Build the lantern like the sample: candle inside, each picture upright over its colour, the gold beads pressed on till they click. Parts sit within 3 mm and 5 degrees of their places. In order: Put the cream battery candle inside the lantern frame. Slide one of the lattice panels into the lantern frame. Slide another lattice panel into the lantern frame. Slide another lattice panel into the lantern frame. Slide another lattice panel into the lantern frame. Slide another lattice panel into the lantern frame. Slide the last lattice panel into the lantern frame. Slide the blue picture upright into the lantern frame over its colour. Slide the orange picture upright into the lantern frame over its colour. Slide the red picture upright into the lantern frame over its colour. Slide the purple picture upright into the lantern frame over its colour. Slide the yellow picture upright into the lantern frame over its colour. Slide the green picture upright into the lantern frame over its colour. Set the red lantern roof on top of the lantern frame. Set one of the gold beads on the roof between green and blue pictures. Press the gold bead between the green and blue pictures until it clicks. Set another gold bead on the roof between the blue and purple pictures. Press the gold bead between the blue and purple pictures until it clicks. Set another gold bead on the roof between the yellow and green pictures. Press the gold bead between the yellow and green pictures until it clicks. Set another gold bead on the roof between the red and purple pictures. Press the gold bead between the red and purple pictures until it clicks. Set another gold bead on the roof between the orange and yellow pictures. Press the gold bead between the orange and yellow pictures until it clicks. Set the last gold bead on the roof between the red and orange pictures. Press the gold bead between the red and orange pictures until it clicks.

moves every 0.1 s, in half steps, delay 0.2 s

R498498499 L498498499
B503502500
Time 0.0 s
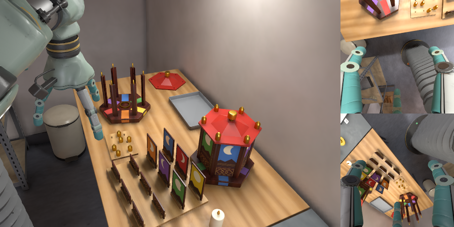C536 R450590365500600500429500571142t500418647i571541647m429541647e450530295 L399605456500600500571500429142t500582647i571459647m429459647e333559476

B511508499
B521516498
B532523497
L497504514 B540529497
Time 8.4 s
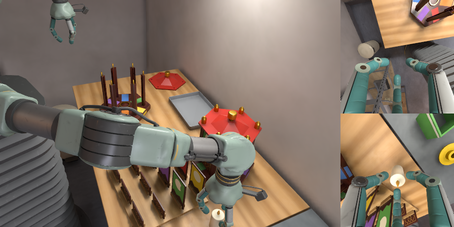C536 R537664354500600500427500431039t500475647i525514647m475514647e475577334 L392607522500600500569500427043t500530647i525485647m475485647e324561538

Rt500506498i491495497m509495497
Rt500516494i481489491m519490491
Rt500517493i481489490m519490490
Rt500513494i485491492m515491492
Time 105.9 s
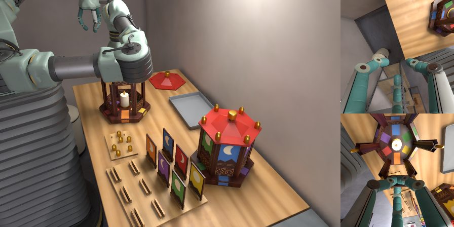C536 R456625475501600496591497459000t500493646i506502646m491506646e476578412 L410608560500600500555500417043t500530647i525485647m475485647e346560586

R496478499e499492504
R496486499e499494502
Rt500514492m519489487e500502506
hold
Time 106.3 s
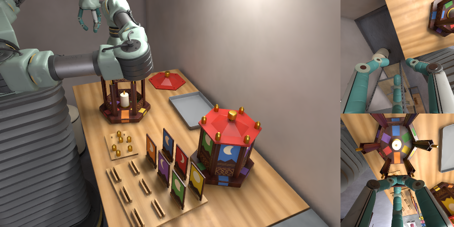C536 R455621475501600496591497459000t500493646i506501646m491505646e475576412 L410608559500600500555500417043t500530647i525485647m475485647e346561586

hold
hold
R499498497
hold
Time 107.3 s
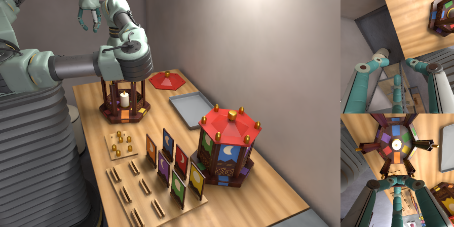C536 R455624475501600496591497459000t500493646i506502646m491506646e476578412 L410608559500600500555500417043t500530647i525485647m475485647e346560586

R499514497
hold
hold
R498498499
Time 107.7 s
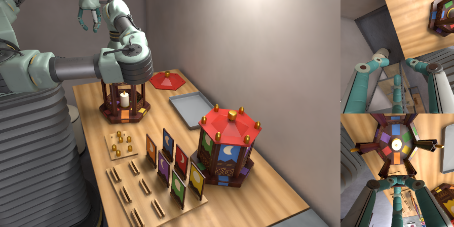C536 R456626475501600496591497459000t500493646i506502646m491506646e476580412 L410608559500600500555500417043t500530647i525485647m475485647e346560586

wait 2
R498510499t500512494i485493490m516490490
R498522499499500502500t500510495i487494492m514492492
R498538499496500501500t500509496i488495493m512492493
R498546499489500500500t500508496i489496494m511493494
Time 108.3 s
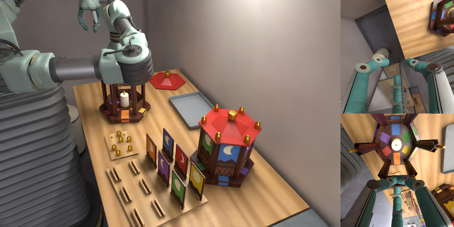C536 R455628475501600496591497459000t500492646i506502646m491506647e476581412 L410608559500600500555500417043t500530647i525485647m475485647e346560586

R497554503478500496500t500507496i490496494
R498560506468500495500i491496494m510494494
R497564508460500494500t500506497i491497495
R497568508455500494500
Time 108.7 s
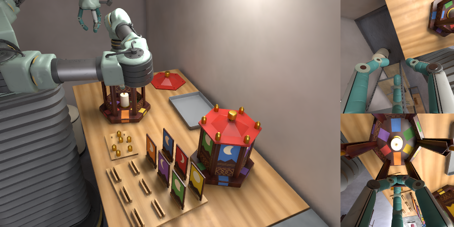C536 R455638476502598483591491460001t500492646i506502646m490506647e476584417 L410608559500600500555500417043t500530647i525485647m475485647e346560586

R497562508460502494500i492497495m510494494
R498558506466500494500
R497560503478500496500i491496495m511493494
R497568501488500498500t500507496i489496494m513492492
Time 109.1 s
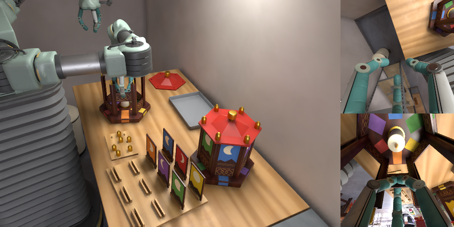C536 R455648476505592461590479463003t500493646i507502646m489507648e474584431 L410608560500600500555500417043t500530647i525485647m475485647e346560586

R498570499t500508496i488495494m514491492e496554518
R499566497e497552508
R499552497t500505498i492497496m511493494e496548505
R498536499e497532503 Le506502500
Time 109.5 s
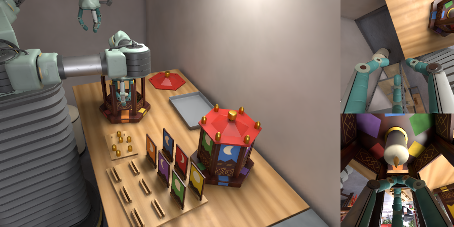C536 R455660476505591458590478463003t500493646i507502646m489507648e473591435 L410608560500600500555500417043t500530647i525485647m475485647e346561586

R498520499t500502498i495500497m507495495
R498512499t500496499i502504499m502499497
Rt500492500i507506500m498501498
Rt500492501i508506501m497501499
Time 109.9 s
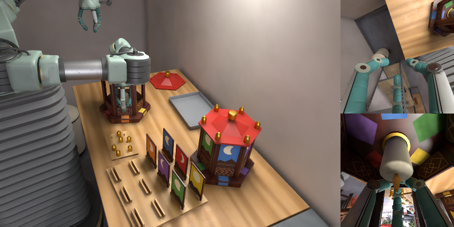C536 R455663476505591458590478463004t500491646i507502646m488507647e473596435 L410608559500600500555500417043t500530647i525485647m475485647e346561586

Ri507506501
Ri503502501
hold
hold
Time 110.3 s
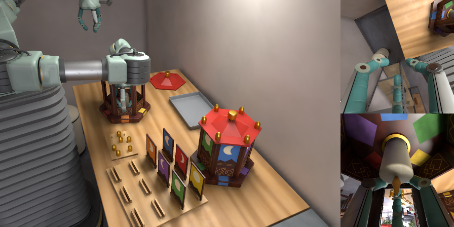C536 R455664476506591458590478463018t500484647i515509647m485509647e473596435 L410608560500600500555500417043t500530647i525485647m475485647e346561586

R499484497
R499470497
R499442497m501500500
R499420497
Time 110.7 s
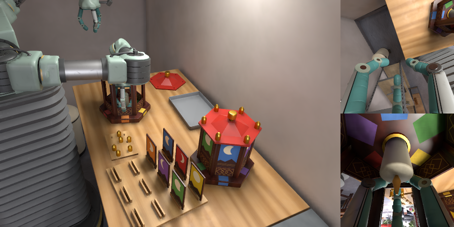C536 R455661476506591458590478463018t500484647i515508647m485509646e473594435 L410608560500600500555500417043t500530647i525485647m475485647e346561586

R499410497504500501500
R499412496510500502500
R499416496525500503500
R500416494537500505500e513482428
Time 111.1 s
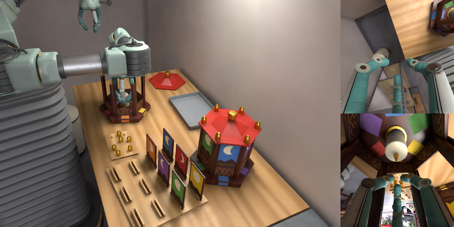C536 R455649477505592460590479463017t500484647i515508647m486509646e474585434 L410608560500600500555500417043t500530647i525485647m475485647e346561586

R499414491549500507500e514496407
R500410489553500506500
R499416491549500507500
R501424492537502505500
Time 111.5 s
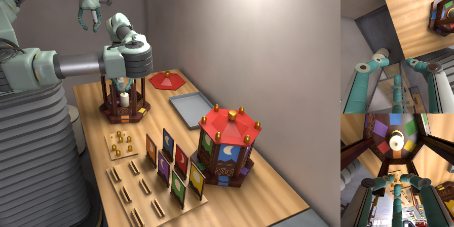C536 R455634476502599487591493459017t500484647i515508647m486509646e476582420 L410607559500600500555500417043t500530647i525485647m475485647e346560587

R510430484522508504500
R524436470510516502500
R547454441504534501500
R570476413500550500500
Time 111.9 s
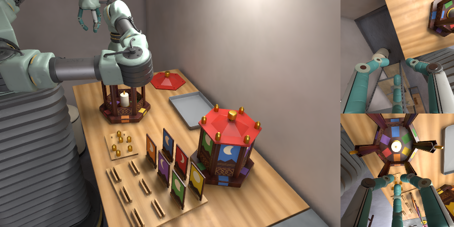C536 R458623474500600500589500454017t500484647i515508647m486509646e476580409 L410608560500600500555500417043t500530647i525485647m475485647e346561587

R589498390500564500500
R598512376500570500500e477522377
R602520371500572500500
R602526371500574500500
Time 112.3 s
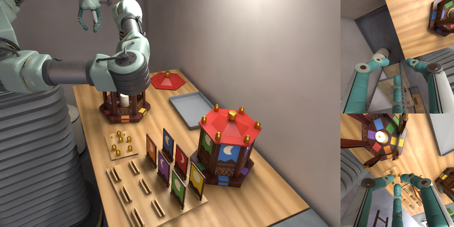C536 R472622457499600500567500426017t500484647i515508647m486509646e474580391 L410608559500600500555500417043t500530647i525485647m475485647e346561587

R603526374499574497500
R603528376499574497500
R599526379499570497500
R591528384498566499500
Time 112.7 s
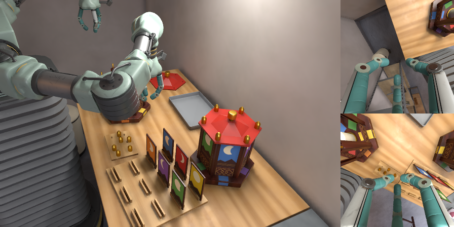C536 R489627436500600500532500405017t500484647i515508647m486509646e468584373 L410607559500600500555500417043t500530647i525485647m475485647e346561586

R575534406498554499500
R552540432498540499500
R529540462
R512534483501510498500
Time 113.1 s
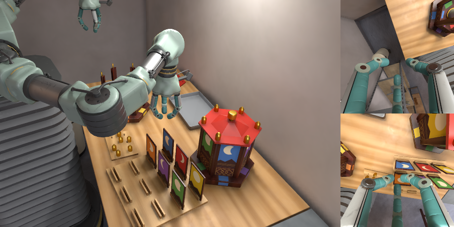C536 R501632422499600500504500400017t500484647i515508647m486509646e463586364 L410607559500600500555500417043t500530647i525485647m475485647e346561586

R501524496
R498514499
hold
hold
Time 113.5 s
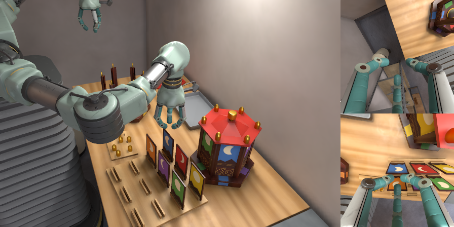C536 R503638420500600500500500400017t500484647i515508647m486509646e462589363 L410607559500600500555500417043t500530647i525485647m475485647e346561586

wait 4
R495496502
hold
hold
R497496503
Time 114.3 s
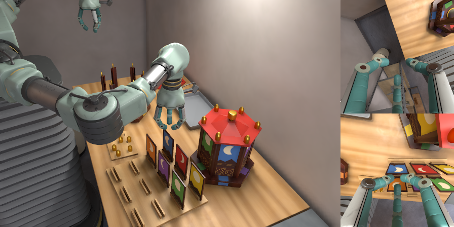C536 R502638420500600500500500400017t500484647i515508647m486509646e462589363 L410607559500600500555500417043t500530647i525485647m475485647e346561586

hold
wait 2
R497506501
R497516501
R497532501
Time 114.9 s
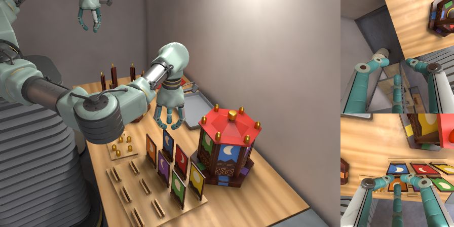C536 R502638420500600500500500400017t500484647i515508647m486509646e462589363 L410607559500600500555500417043t500530647i525485647m475485647e346561586

R497544501
R498550499498502499500
R498548499t500505500i496498500m503498500
R498538499i495497500m504497500
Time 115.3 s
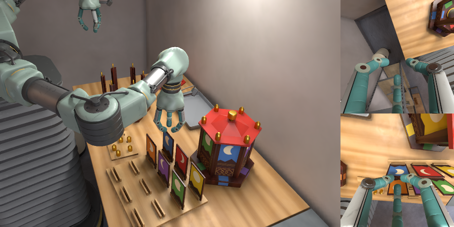C536 R502645421500600500500500400017t500484647i515508647m486509646e462592363 L410607559500600500555500417043t500530647i525485647m475485647e346561586

R497528501500500500500t500505500
R497516501t500506500i495497500m504497500
Rt500505500i495497500m504497500
Rt500500499i495497500m500500499
